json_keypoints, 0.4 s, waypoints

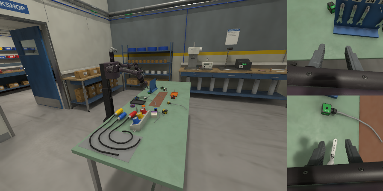R 632 -286 120, 37 32 -87, 93 -17 34, 42. L 559 174 226, 68 -26 -68, -36 -93 0, 42. Base. Camera 776 -1996 652, -10 93 -35, 99 10 -4
{"right": {"points": [586.8, -324.6, 224.0, 603.1, -280.7, 109.3, 660.3, -291.1, 130.2]}, "left": {"points": [477.3, 204.7, 308.2, 548.3, 144.8, 226.2, 570.4, 202.3, 226.4]}, "base": [0.0, 0.0, 0.000]}

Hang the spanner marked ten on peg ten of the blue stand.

{"right": {"points": [619.4, -392.8, 178.0, 619.9, -322.7, 75.7, 675.4, -349.7, 76.2]}, "left": {"points": [477.6, 204.7, 307.9, 548.6, 144.7, 226.0, 570.7, 202.3, 226.2]}}
